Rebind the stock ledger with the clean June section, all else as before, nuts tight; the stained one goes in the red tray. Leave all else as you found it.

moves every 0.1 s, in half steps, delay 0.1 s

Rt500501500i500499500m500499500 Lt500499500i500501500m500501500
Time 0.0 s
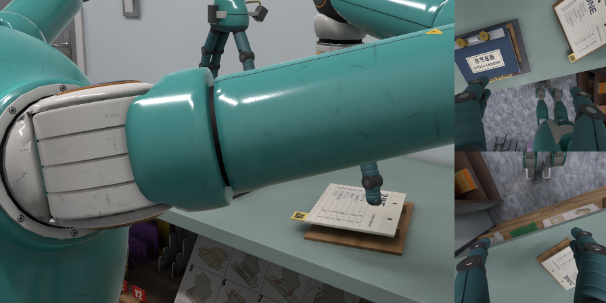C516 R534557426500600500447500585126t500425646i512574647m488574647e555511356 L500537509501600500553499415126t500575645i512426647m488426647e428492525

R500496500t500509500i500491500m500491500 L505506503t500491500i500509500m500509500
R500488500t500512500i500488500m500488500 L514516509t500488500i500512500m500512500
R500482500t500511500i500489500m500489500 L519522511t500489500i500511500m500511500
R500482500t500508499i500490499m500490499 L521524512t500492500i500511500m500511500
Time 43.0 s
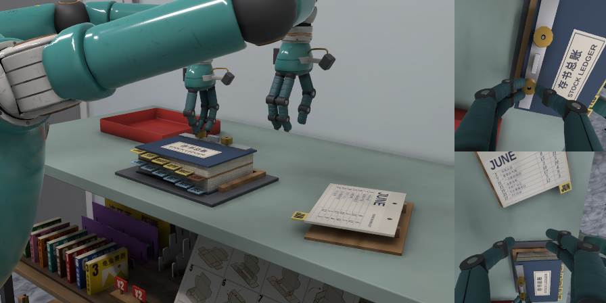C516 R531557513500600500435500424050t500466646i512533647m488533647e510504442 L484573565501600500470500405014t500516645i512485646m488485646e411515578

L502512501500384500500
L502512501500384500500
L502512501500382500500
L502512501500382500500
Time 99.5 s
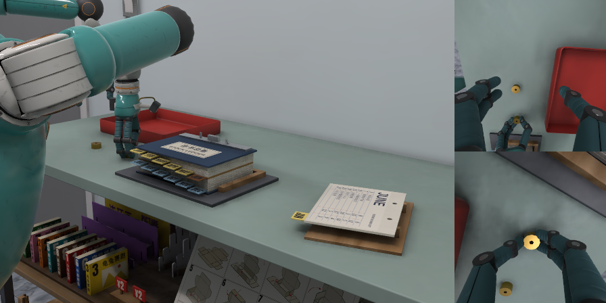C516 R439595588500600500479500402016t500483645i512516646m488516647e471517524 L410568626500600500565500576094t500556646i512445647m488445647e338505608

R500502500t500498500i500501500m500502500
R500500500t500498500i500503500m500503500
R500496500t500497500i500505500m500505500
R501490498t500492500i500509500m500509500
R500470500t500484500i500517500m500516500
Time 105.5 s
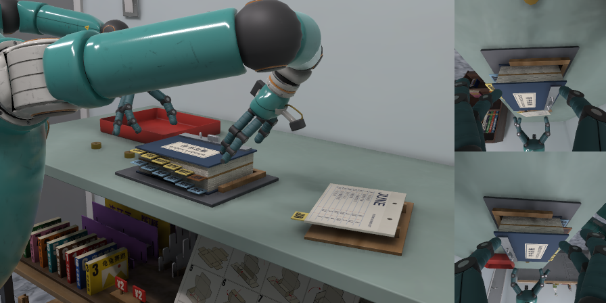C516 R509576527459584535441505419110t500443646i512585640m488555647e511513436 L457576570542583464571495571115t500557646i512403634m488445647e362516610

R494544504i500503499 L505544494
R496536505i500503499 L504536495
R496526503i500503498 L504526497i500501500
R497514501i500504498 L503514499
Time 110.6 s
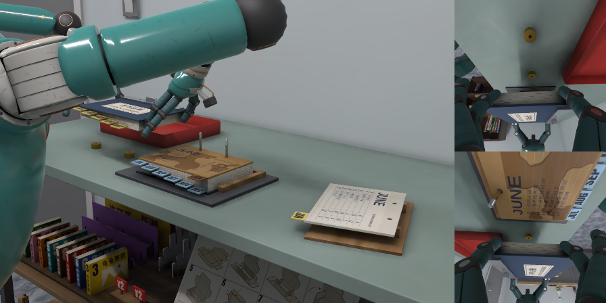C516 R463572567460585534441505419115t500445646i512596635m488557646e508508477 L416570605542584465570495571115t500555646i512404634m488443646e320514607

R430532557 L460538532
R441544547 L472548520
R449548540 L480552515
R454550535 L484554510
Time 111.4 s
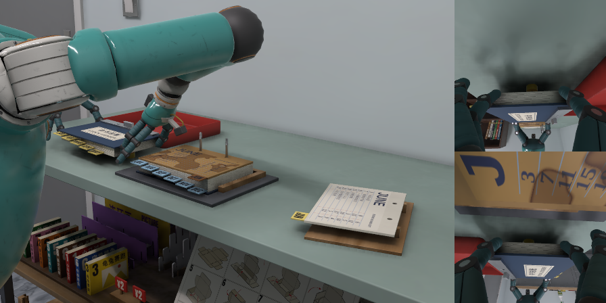C516 R449592578460585534441505419115t500445646i512596635m488557646e502517495 L403590617542584466570495572115t500556645i512404634m488444646e314518605

R483510512 L512518488
R483502512
R484500510 L514502485
hold
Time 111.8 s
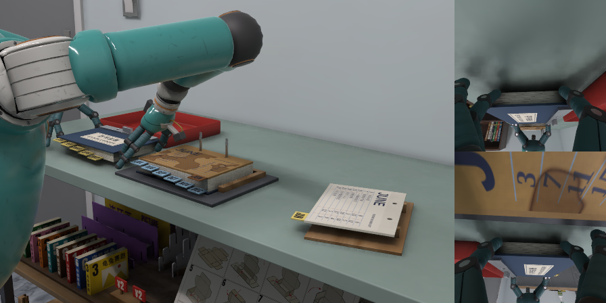C516 R449594578460585535441505419115t500445646i512596635m488558646e502518495 L402593617542584466570494572115t500556645i512404634m488444646e315519606

hold
R492500503 L505498494
R500498496 L497494501m500501500
R510484489 L492484507m500499500
R516468486500500500500 L485470513t500502500i500501501m500496500
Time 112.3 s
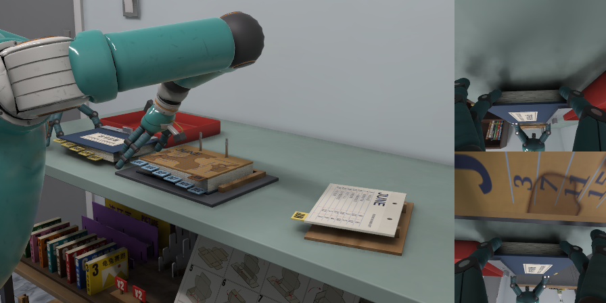C516 R450593577459584535441505419115t500443646i512596635m488556647e504518493 L402592618542583465570494571115t500557646i512404634m488445646e314519605

R512444488 L488446512t500513501i500510507m500481500
R507442495 L492444507t500514501i500515510m500483501
R503466499 L497468501t500513500i500516510m500488500
R500492500 Lt500507499i500513506
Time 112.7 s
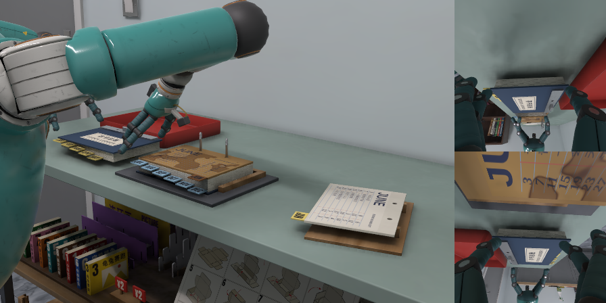C516 R452583576459584536441506419115t500443646i512596635m488556647e505513490 L400582619543583465570494571126t500571646i512417643m488426647e312516604

Li500508503
Li500505502
R499520502 L501518498
R497544501 L503544499
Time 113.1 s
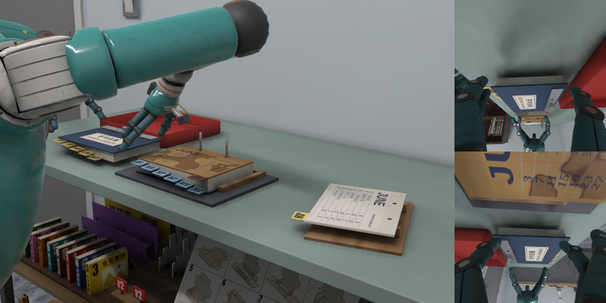C516 R451584576459584535441506419115t500443646i512596635m488556647e505514490 L400584619543583465570494571126t500575646i512425646m488426647e312516604

R498520499 L502520501
R503460499 L498464504
R512420490501500498500 L504424497
R521416479497500496500 L511418487501500503500
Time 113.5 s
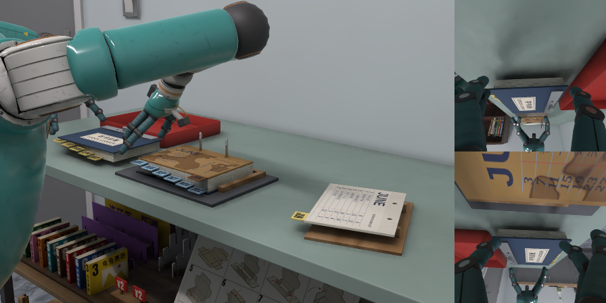C516 R452579575460584535441506419115t500443646i512596635m488556647e505512488 L400579619543583465570494571126t500575646i512426647m488426647e312515604

R544430464492502494500 L538434467505498509500
R567448448487504489500 L565460445507498512500
R583460434485504486500 L585480426511498514500e563492522
R592464425484504483500 L593488419511498514500e583488522
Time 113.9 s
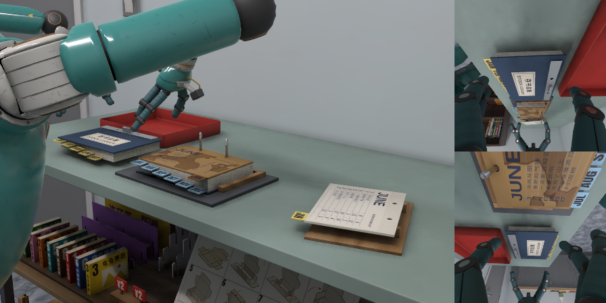C516 R465567565467590530440504420115t500443646i512596635m488556647e507504477 L412570609536588470570496571126t500575646i512426647m488426647e319513606

R594468421482504482500 L597492416511498514500
R596470422482504482500e503474439 L597494416513498515500
R595470424482504482500e499474442 L597492416513496515500
R596468422482504482500 L595492415513496515500
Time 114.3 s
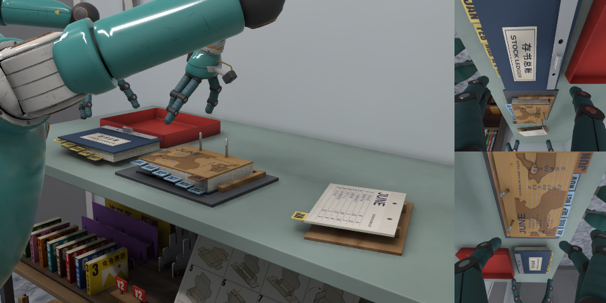C516 R486561548479596519438502422115t500443646i512596635m488556647e508498463 L433568591526594478569497572126t500575646i512426647m488426647e343510610

R596470422480504481500 L595492415511496514500
R595470424480506481500 L597492416511496514500
R589472428482506482500 L597494416513498515500e643478454
R582474433484504483500 L597494416513498515500e640474437
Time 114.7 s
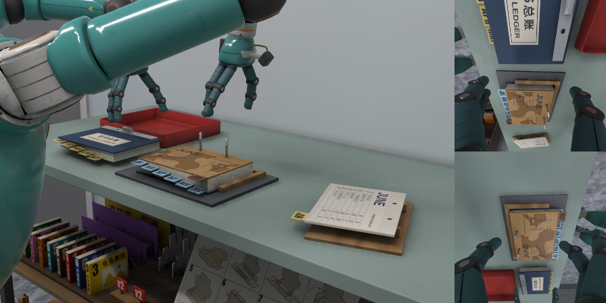C516 R507554531493600507435500424115t500443646i512596635m488556647e508496453 L453567573515598487568499574126t500575646i512426647m488426647e373506604

R566480447488502488500 L598492414511496514500
R544488464491502491500 L595494415511496514500
R524492483 L590494420512498512500
L581496426512498512500
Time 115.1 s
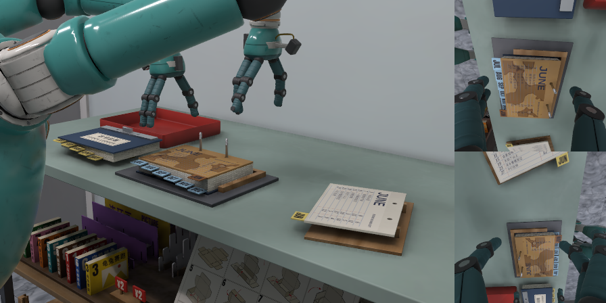C516 R517551523499600500434500425115t500443646i512596635m488556647e508496449 L473565556504600495566501575126t500575646i512426647m488426647e401504586

L560504445509498509500
L536512467505500504500
L517514488
hold
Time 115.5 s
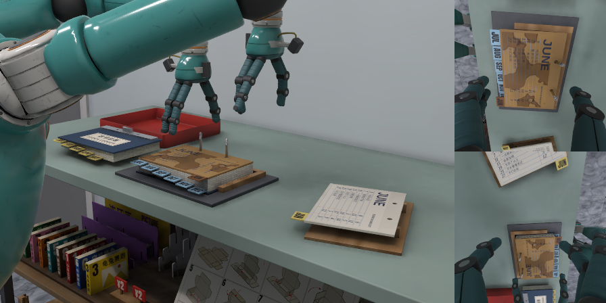C516 R517551523500600500434500425115t500443646i512596635m488556647e508496449 L482567547499600499565501576126t500575646i512426647m488426647e412506573

L500502500
hold
hold
hold
Lt500501500
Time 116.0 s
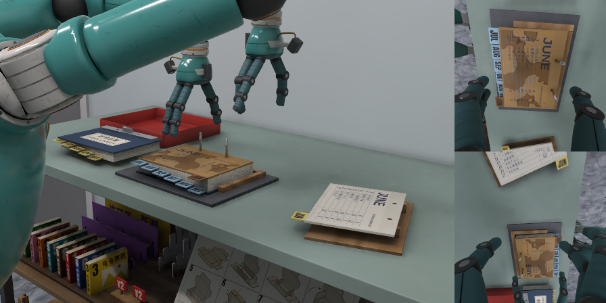C516 R517551523500600500434500425115t500443646i512596635m488556647e508496449 L482567547500600499566501576126t500575646i512426647m488426647e412506573

Lt500507497i500494497m500494497
Lt500516490i500484491m500484491
Lt500522483i500476485m500476485
Lt500520483i500478485m500478485
Lt500513488
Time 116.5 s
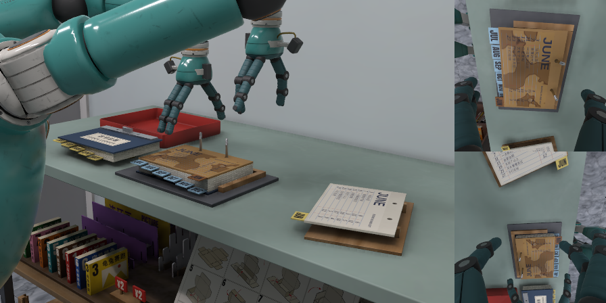C516 R517551523500600500434500425115t500443646i512596635m488556647e508496449 L482567547500600499566501576126t500596631i512404634m488405634e412506573

Lm500493494
hold
hold
L500516500t500495505i500506503m500507504
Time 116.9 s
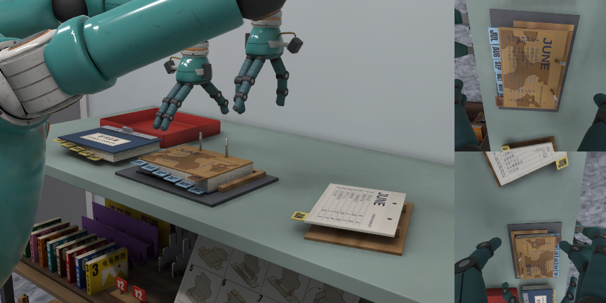C516 R517551523500600500434500425115t500443646i512596635m488556647e508496449 L482567547500600499566501576126t500601626i512398629m488399629e412506573

L500534500t500489510i500513508m500513508
L500558500t500489510i500513508m500512508
L502570501t500498501i500502501m500502501
L502568501t500494503i500505503m500506503
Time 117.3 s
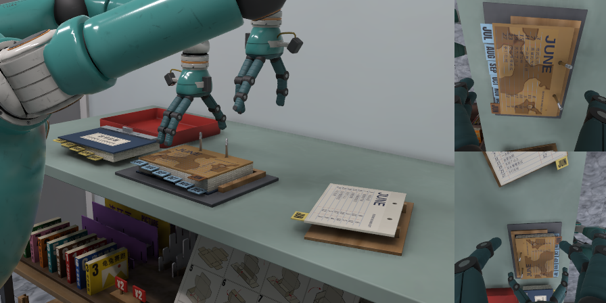C516 R517551523500600500434500425115t500443646i512596635m488556647e508496449 L482578548500600499566501576126t500591635i512410636m488410637e413512574

L500556500t500497502i500502501m500503502
L500542500t500494504i500505503m500506503
L500532500t500492505i500506504m500507504
L500518500t500492505i500507504
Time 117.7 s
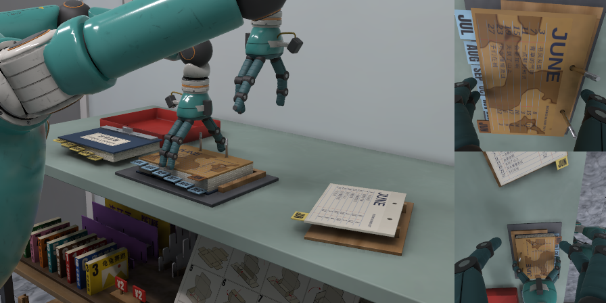C516 R517551523500600500434500425115t500443646i512596635m488556647e508496449 L482588548500600499565501576126t500586638i512414639m488415639e414517575

Lt500503499i500499500m500497499
Lt500506497i500496498m500495498
Lt500506497
Lt500502499
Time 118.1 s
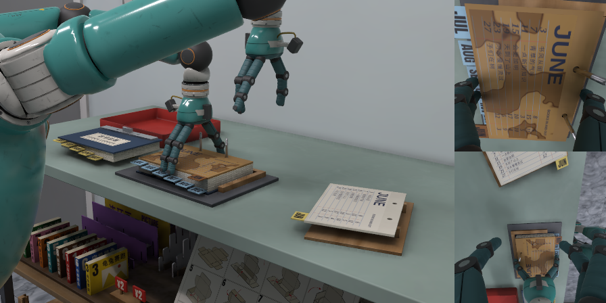C516 R517551523500600500434500425115t500443646i512596635m488556647e508496449 L482589548500600499565501576126t500589637i512413638m488412638e414517575

hold
Lt500493504i500505503m500506503
Lt500493505i500506504m500507505
Lt500494504m500506504
Lt500499501i500505503m500505503
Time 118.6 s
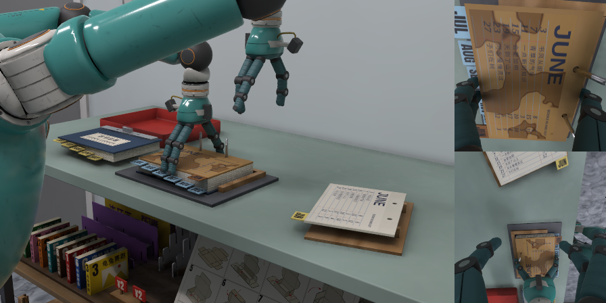C516 R517551523500600500434500425115t500443646i512596635m488556647e508496449 L482589548500600499565501576126t500584641i512416641m488416641e414517575

Lt500497501i500502501m500502501
Lt500494503i500503502m500504502
Lt500491504i500504502m500505502
Li500505502m500506502
Lt500491504i500507503m500508503
Lt500492504
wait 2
L500500500499500497500
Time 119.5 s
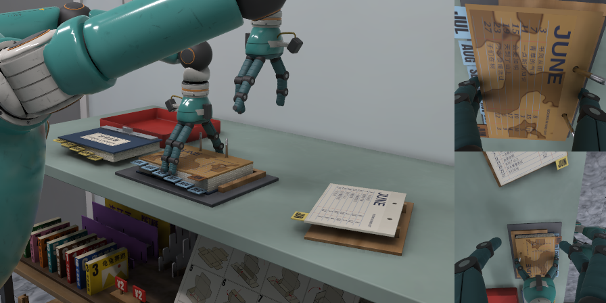C516 R517551523500600500434500425115t500443646i512596635m488556647e508496449 L482589548500600499565501576126t500583641i512417642m488418642e414517575

L500498500
L500496500
L501492498
L501484498
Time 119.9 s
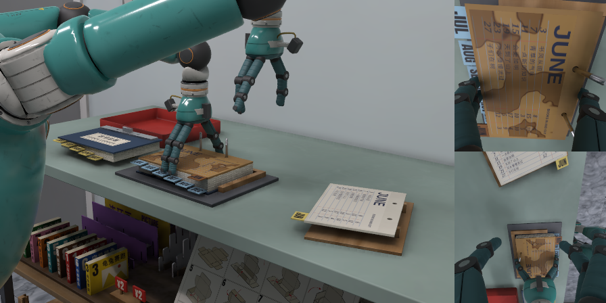C516 R517551523500600500434500425115t500443646i512596635m488556647e508496449 L482588547501600499565500576126t500583641i512418642m488418642e413517575

L500478500
L499470502
L500466500
L500466500
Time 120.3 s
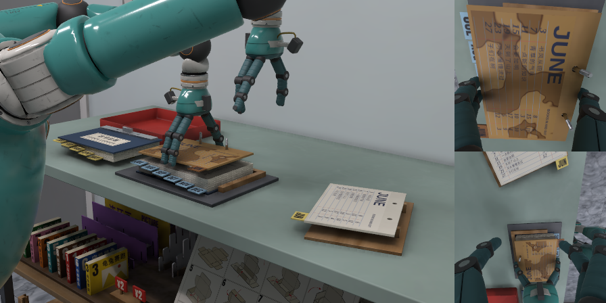C516 R517551523500600500434500425115t500443646i512596635m488556647e508496449 L482582547501600499566500576126t500583641i512418642m488418642e413514575

L500470500
L500480500
L500492500
L500498500
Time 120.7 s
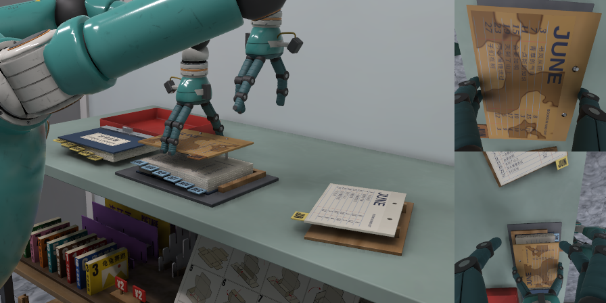C516 R517551523500600500434500425115t500443646i512596635m488556647e508496449 L482578548501600499565500576126t500583641i512418642m488418642e412511575

hold
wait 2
L500488500
L500476500
L500468500
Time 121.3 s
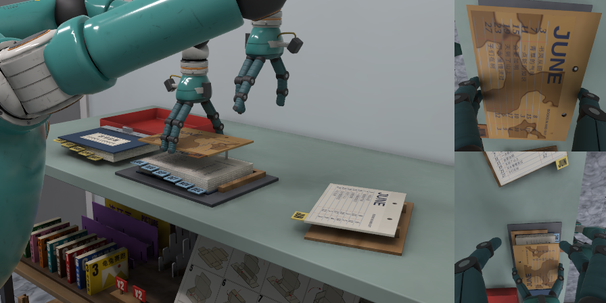C516 R517551523500600500434500425115t500443646i512596635m488556647e508496449 L482576547501600499566500576126t500583641i512418642m488418642e412510575

L497468505
L484478528500498500500
L467490555500496500500
R500500500 L452498581499494502500
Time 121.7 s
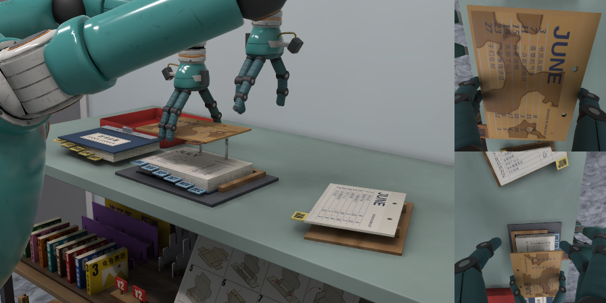C516 R517551523500600500434500425115t500443646i512596635m488556647e508496449 L479571553501600499564500576126t500583641i512418642m488418642e408507579

L444498593499494502500
L440498595500494500500e434490563
L441498594500494500500e433490556
L443498594499494502500
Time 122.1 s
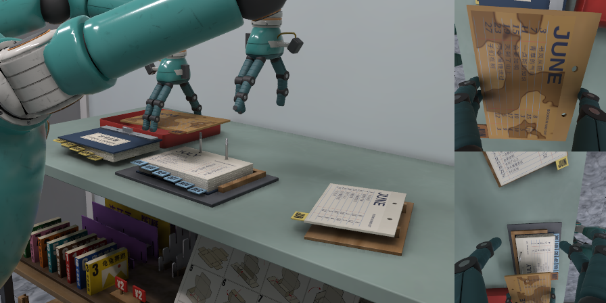C516 R517551523500600500434500425115t500443646i512596635m488556647e508496449 L466571573501600499561500579126t500583641i512418642m488418642e394506593

L442498596499494502500
L442496596500494500500
L440496595502494501500
L441496594502494501500
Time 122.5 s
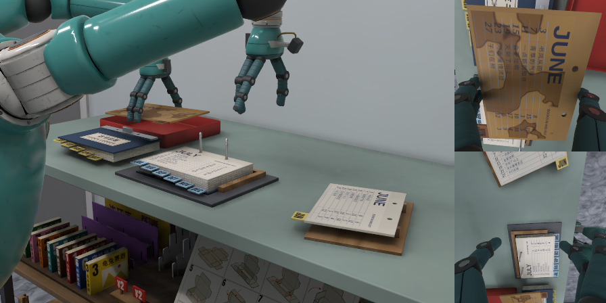C516 R517551523500600500434500425115t500443646i512596635m488556647e508496449 L454570594501600499557500582126t500583641i512418642m488418642e379506602

L443498594500494500500
L442498596500494500500
L442498596499494502500
L442498596e456500512
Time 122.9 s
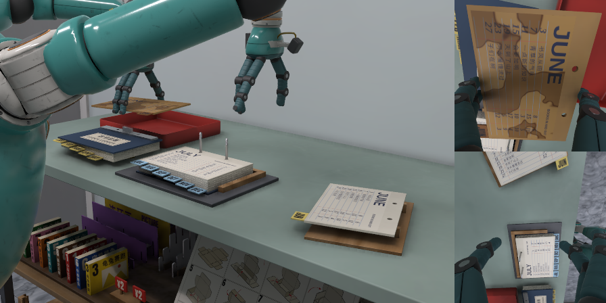C516 R517551523500600500434500425115t500443646i512596635m488556647e508496449 L441570614501600498554501584126t500583641i512418642m488418642e366508607

L443496594502494501500
L443496594503494499500
L443498594500494500500
L442498596500494500500i500505502m500508504
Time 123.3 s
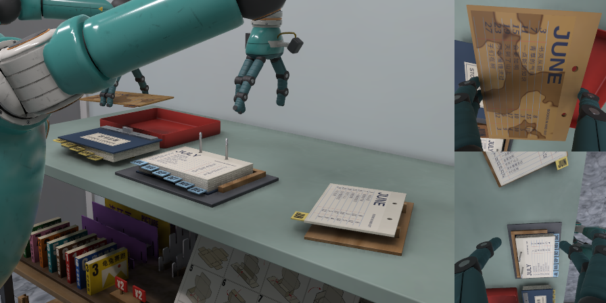C516 R517551523500600500434500425115t500443646i512596635m488556647e508496449 L429569635501600499550501586126t500583641i512418642m488418642e358509609

L443496594500494500500
L446498587502494501500
L453496577502496501500
L465498558502496501500
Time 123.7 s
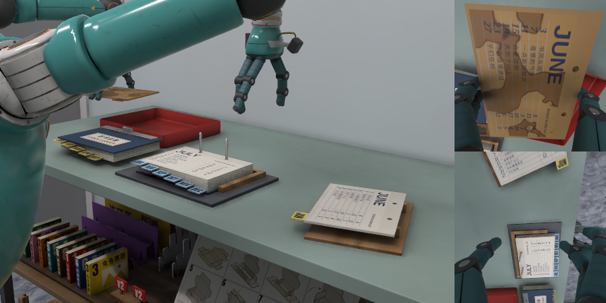C516 R517551523500600500434500425115t500443646i512596635m488556647e508496449 L417569654501600499547501588126t500583641i512418642m488418642e356511610

L477500538
L489498517
L497498505
hold
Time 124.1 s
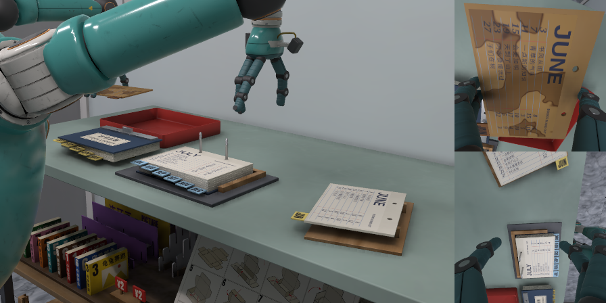C516 R517551523500600500434500425115t500443646i512596635m488556647e508496449 L414569659501600499546500589126t500583641i512418642m488418642e357512610

hold
B500500499
B500503489
B501507472
B502511455
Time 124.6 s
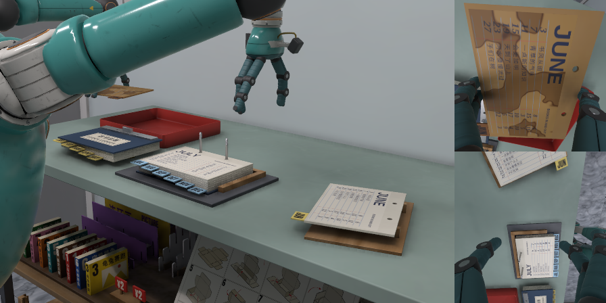C516 R518551520500600500432500426115t500443646i512596635m488556647e506496445 L417569658501600499548500588126t500583641i512418642m488418642e361512611

B503514443
B503515440
B502514446
B502510459
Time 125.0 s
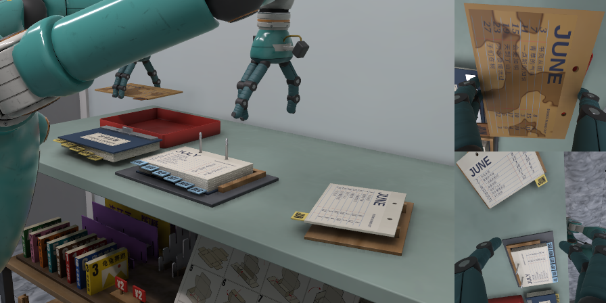C516 R519551502500600500421500438115t500443646i512596635m488556647e495496429 L443569654501600499562500579126t500583641i512418642m488418642e380512617

B501506478
hold
hold
hold
